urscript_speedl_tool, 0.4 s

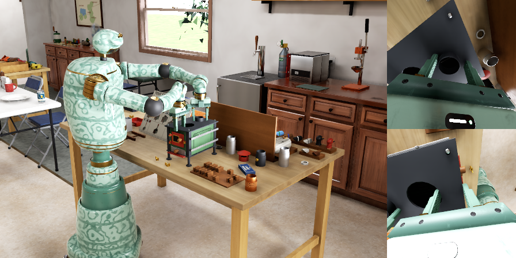R -77 670 2090, 1 100 0, -64 1 -77, 52. L 38 658 2225, 0 100 1, 99 0 11, 64. Base. Camera 872, 0 31 95, 100 0 0

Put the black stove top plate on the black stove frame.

speedl(in_tool([0.000, 0.000, 0.000, 0.00, 0.00, 0.00]), a=5) # right
rq_move(107) # right
speedl(in_tool([0.000, 0.000, 0.000, 0.00, 0.00, 0.00]), a=5) # left
rq_move(106) # left
set_base([0.000, 0.000, 0.000])
